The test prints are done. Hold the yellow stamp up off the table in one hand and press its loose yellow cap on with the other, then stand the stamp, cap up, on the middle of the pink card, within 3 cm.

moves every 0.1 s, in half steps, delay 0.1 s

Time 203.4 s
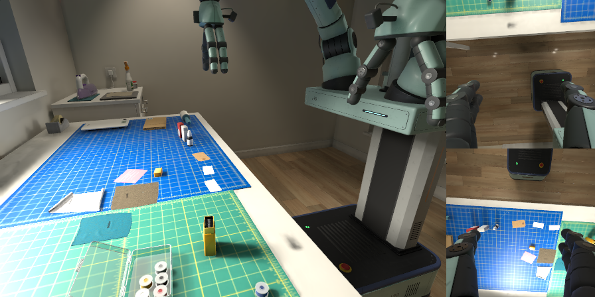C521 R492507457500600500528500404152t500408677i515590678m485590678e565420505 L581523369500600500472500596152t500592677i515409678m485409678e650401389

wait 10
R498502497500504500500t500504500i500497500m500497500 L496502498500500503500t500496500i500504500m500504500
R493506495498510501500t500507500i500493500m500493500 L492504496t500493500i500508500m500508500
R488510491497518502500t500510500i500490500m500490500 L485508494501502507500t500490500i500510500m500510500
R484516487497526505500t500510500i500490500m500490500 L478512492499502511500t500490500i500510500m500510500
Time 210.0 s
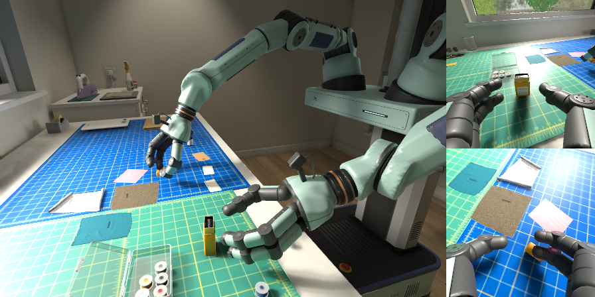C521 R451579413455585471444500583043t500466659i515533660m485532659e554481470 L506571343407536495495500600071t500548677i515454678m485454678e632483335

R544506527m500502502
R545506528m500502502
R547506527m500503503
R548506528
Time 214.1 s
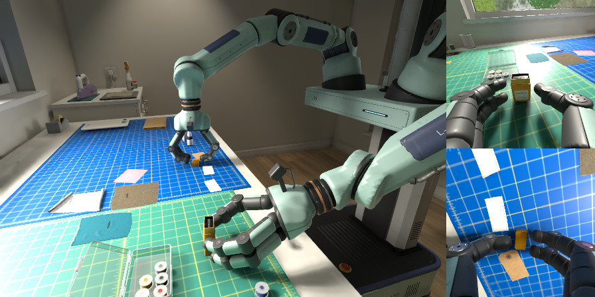C521 R476582438500600500400500502031t500473658i515526659m485526659e548479477 L497577343407536494493500600051t500537677i515463678m485463678e625489336

R500510500t500504501i500496501m500496501 L492504499t500496500i500504500m500504500
Ri500495500m500495500 Lt500497501i500504501m500504501
Rt500504500i500495500m500495500 L498500501
Rt500503500i500495500m500495500 Lt500495500i500505500m500505500
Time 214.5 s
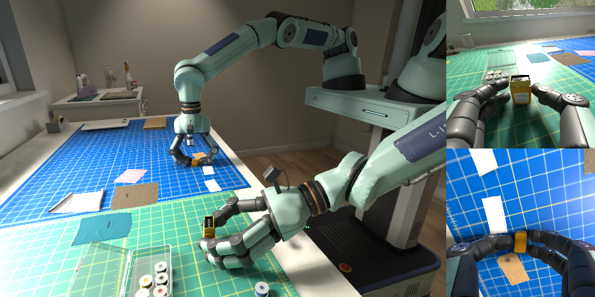C521 R476584438500600500400500502023t500476659i515522660m485522660e548481477 L496577343407536494493500600040t500531677i515469678m485469678e624491337

Rt500503500i500495500m500495500 Lt500495500i500506500m500506500
Rt500499500i500495500m500495500 Lt500499500i500506500m500506500
Rt500503497i500497498m500497498 Lt500492497i500506498m500506498
Rt500510494i500493496m500492496 Lt500480493i500514495m500514495
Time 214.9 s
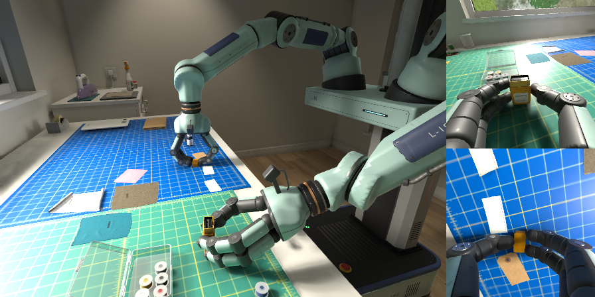C521 R476584438500600500400500502018t500477659i515518661m485517661e548481477 L496577343407536494493500600035t500529677i515472679m485473679e623491337

Rt500517490i500488493m500488493 Lt500469487i500521492m500521492
Rt500518490i500487493m500487493 L500498500t500469487i500523492m500522492
R500492500t500518491i500485493m500485492 L500488503i500524491m500524491
R500484500500502500500 L500478510
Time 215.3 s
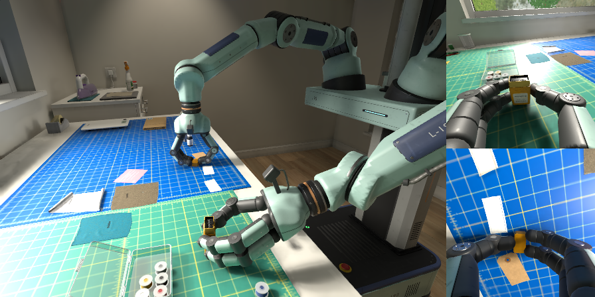C521 R476584438500600500400500502015t500480657i515517659m485517660e548481477 L496577343407536494493500600031t500527676i515473678m485473678e623491337

R500468500 L501466530t500470487
R501456502502502499500 L502460552498504501500
R502446499502504496500 L501460576498506501500
R502442499503506495500 L501468591500508500500
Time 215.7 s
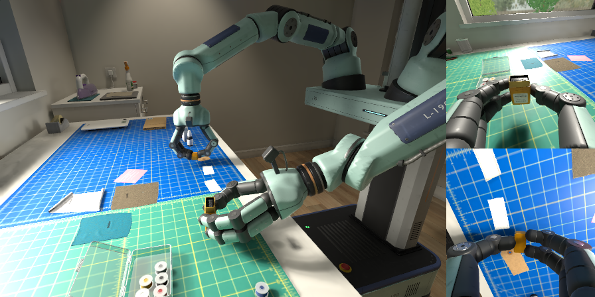C521 R476577438501600501400501504014t500480658i515517660m485517660e548476477 L496570351407536495495501600031t500527676i515473678m485473678e623484338

R503438498504508492500 L500474604500512500500
R506440498504508492500 L501478608500512500500e470476516
R509440498504508492500 L501482611500512500500e462480520
R510440497504508492500 L501486611500514500500e462488520
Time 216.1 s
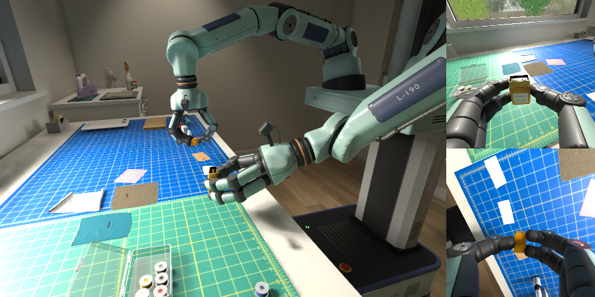C521 R477565437505600502401505509014t500480658i515517660m485517660e548474478 L496565371407536501502501600031t500527676i515473678m485473678e617477341

R515440496504508492500 L503490610500514500500e465496520
R519442495502508493500 L503492610502512499500e462500523
R525444493502508493500 L501492608502512499500e459500522
R529446492504508492500 L502492606500514500500e457502523
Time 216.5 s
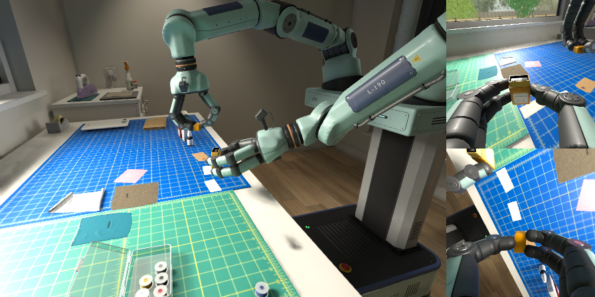C521 R480551436511599504402510516014t500480658i515517660m485517660e548473479 L497562398407536511512500599031t500527676i515473678m485473678e609476345

R538460490504508492500 L503496597500514500500e460504524
R547474488502508493500 L501500588500512500500e461508525
R550488486502506493500 L501496578501510502500e463508527
R547506488502504493500 L502498570500506500500e466508524
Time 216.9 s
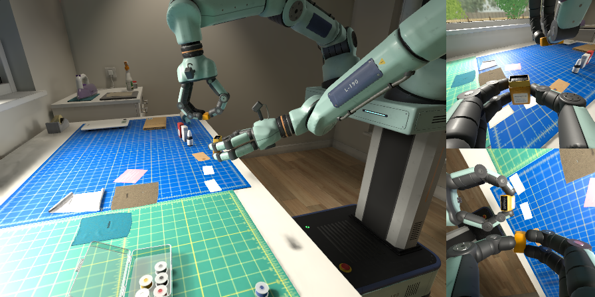C521 R489543434516599505404515522014t500480658i515517660m485517660e552464477 L498562419409536519521500598031t500527676i515473678m485473678e600477351

R534524491502504496500 L500498558500504500500e472506519
R521528494 L500498548
R509522498 L502500532
R504514499 L500500520
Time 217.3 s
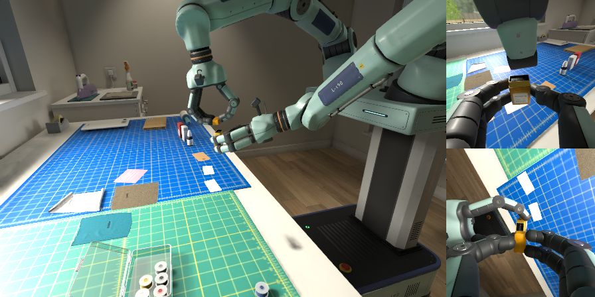C521 R495548432519598506404517524014t500480658i515517660m485517660e556461474 L498561430409535522523500597031t500527676i515473678m485473678e594478355

R500508500
R500502500
hold
hold
hold
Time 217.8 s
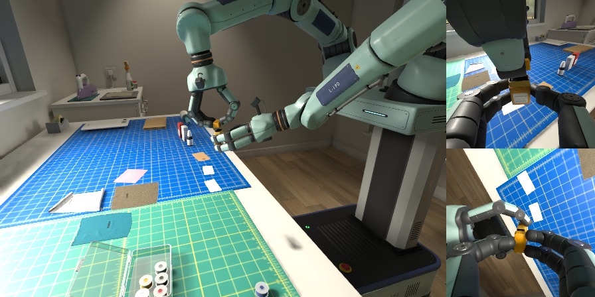C521 R496549432519598506404517524014t500480658i515517660m485517660e556461474 L498561432409536522523500597031t500527676i515473678m485473678e592479356

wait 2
R500508497
R499516496500502500500
R498518497
R500514500
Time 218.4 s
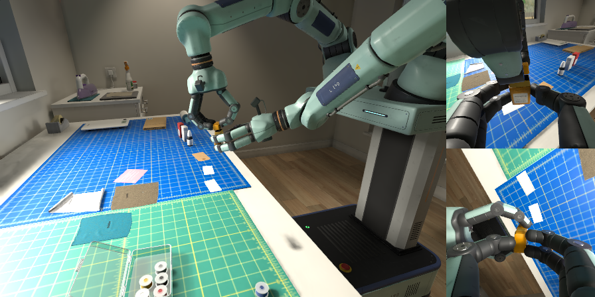C521 R495551431519598505405517525014t500480658i515517660m485517660e556462473 L498561432409536522523500597031t500527676i515473678m485473678e592479356

R504508502
R505502503
R507500505
R508500504
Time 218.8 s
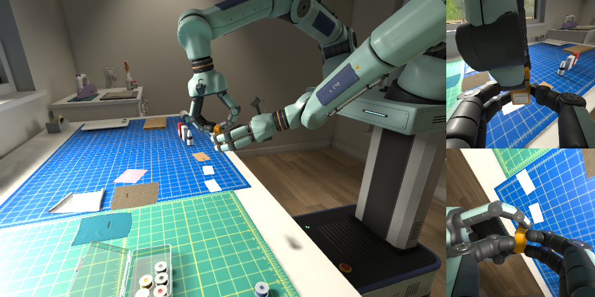C521 R496553432519598505405517525014t500480658i515517660m485517660e556463473 L498561432409536522523500597031t500527676i515473678m485473678e592479356

R508502504499500508500t500516491i500485492m500484492
R507504502495500517500e543446487
R507506502493500521500
R504508502493500521500
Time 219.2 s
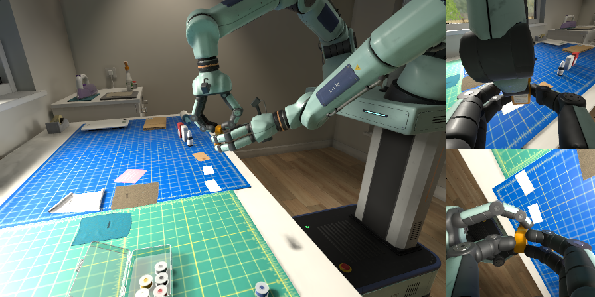C521 R497553432511599503403510524014t500480658i515517659m485517660e561456472 L498561432409535522524500597031t500527676i515473678m485473678e592479356

R500508500495500517500 L497498500
R497508500497500512500
R497508500
R499508498
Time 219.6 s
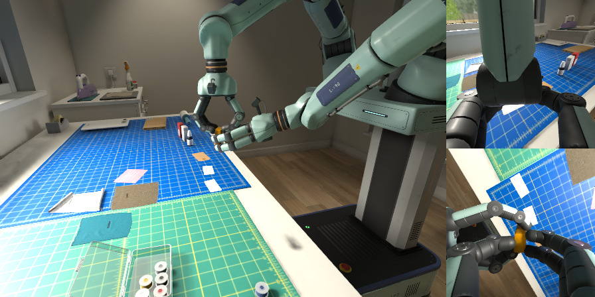C521 R497555432500600500403500523014t500480658i515517659m485517660e567448470 L498561432409535522523500597031t500527676i515473678m485473678e592479356

R499506498
hold
hold
R500508500
R500516500
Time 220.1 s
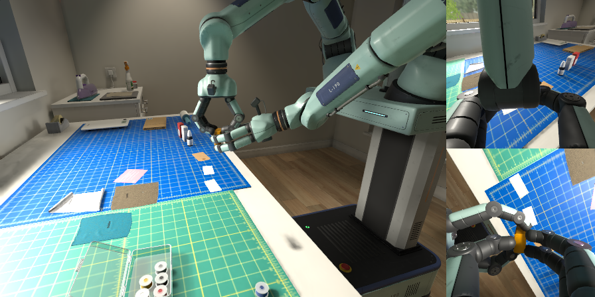C521 R496556432500600500403500524014t500480658i515517659m485517659e567449470 L498561432409536522523500597031t500527676i515473678m485473678e592479356

R500520500
R501522502
R501522502
R501524502
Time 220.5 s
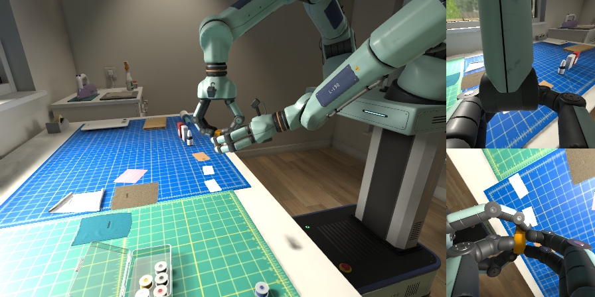C521 R496557431500600500403500524014t500479657i515517658m485516659e567450470 L498562432409536522523500597031t500527676i515473678m485473678e592479356

Rt500518491i500486494m500485494
hold
hold
R502522503
R502526503
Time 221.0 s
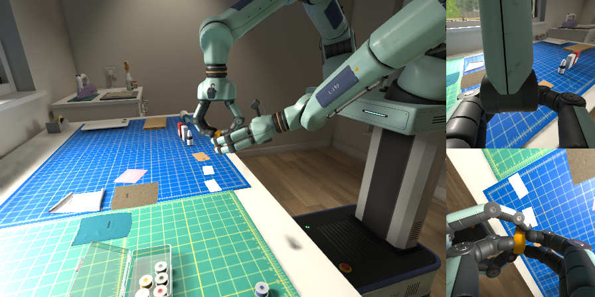C521 R496558431500600500403500524014t500479657i515516658m485516658e567450470 L498563432409536522523500597031t500526676i515473678m485473678e592480356

R502528503
R502528503
R502528503
hold
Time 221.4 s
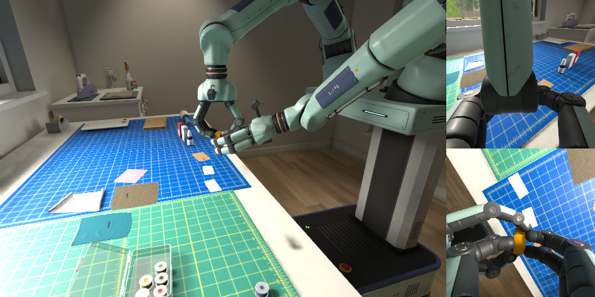C521 R496559431500600500403500523014t500479657i515516658m485516658e567450469 L498563432410537522523499597031t500526676i515473678m485473678e592480356

hold
hold
R502508503
R502494503
R504486502
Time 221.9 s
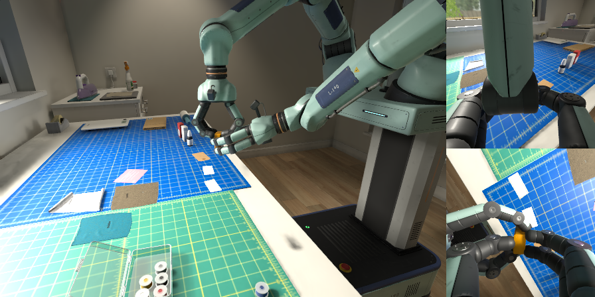C521 R496558431500600500403500524014t500479657i515516658m485516658e567450470 L498563432409537522523499597031t500526676i515473678m485473678e592480356

R503486500
R503490500
R502492499
hold
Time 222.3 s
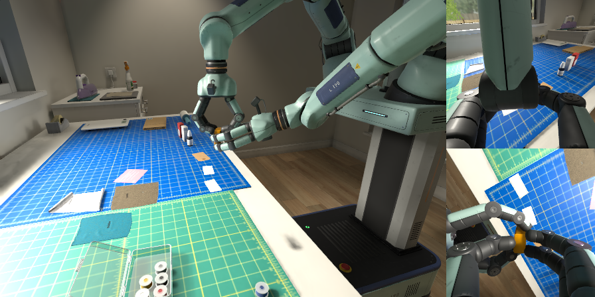C521 R496555432500600500403500524014t500480658i515517659m485517660e567448470 L498561432409535522524500597031t500526676i515473678m485473678e592479356

hold
hold
R500500500t500509495i500492496m500491496
R500502500t500499500i500499500m500499500
Ri500501500m500501500
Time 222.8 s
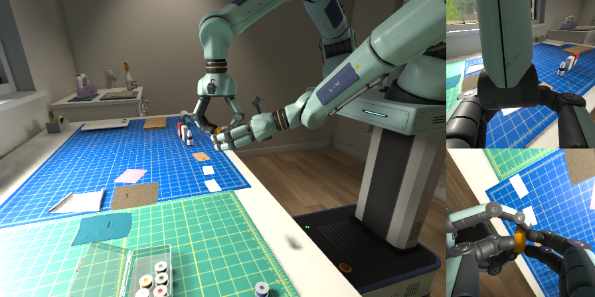C521 R496555432500600500403500524015t500480658i515517660m485517660e567448470 L498561432409535522523500597031t500526676i515473678m485473678e592479356

hold
Rt500500499
Ri500501499m500501499
Rt500496499i500505499m500505499
Rt500493500i500508499m500508499
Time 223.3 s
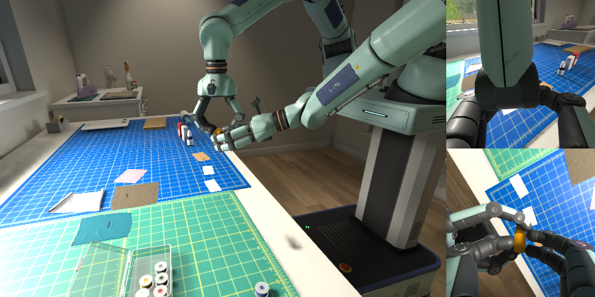C521 R496555432500600500403500524020t500477658i515520660m485519660e567448470 L498561432409535522523500597031t500526676i515473678m485473678e592479356

R501492502t500495500i500506500
R500476503t500498501i500503501m500503501
R501450507i500500501 L497502500
R499422518t500501500 L492506499
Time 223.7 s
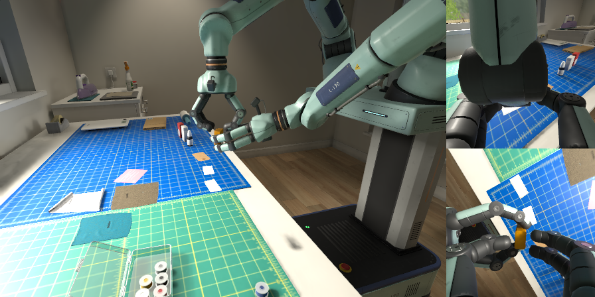C521 R496552432500600500403500524032t500472659i515526660m485526660e568447471 L498561432409536522523500597031t500526676i515473678m485473678e592479356

R500404533t500501500 L479510496
R498398552 L458510492
R497406571 L440508489
R496420589e518434549 L426504487500496500500
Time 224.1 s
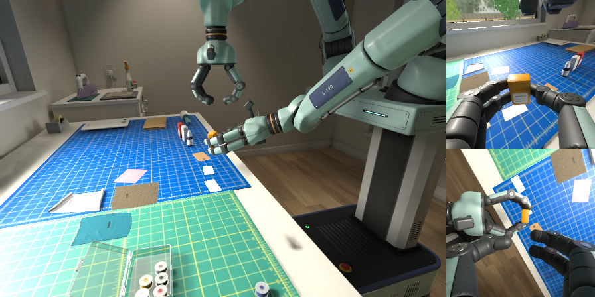C521 R496531441500600500403500524030t500473659i515526660m485526660e571435477 L491563431409535522523500597031t500526676i515473678m485473678e591481358

R496434602 L416502484500494500500
R497450612 L409500485500494500500
R496468618 L405500483500492500500
R496482621 L405500483500492500500
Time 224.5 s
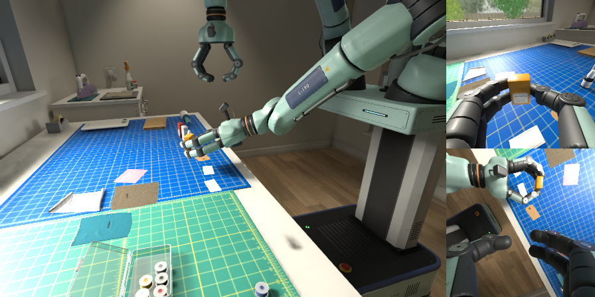C521 R496518463499600499403500523030t500473659i515526660m485526660e575420490 L473564428408535519520500598031t500526676i515473678m485473678e584482364

R496492615 L407500482498492501500
R496498602 L408502483498492501500
R497504584 L411504484500490500500
R500506558 L414508484500490500500
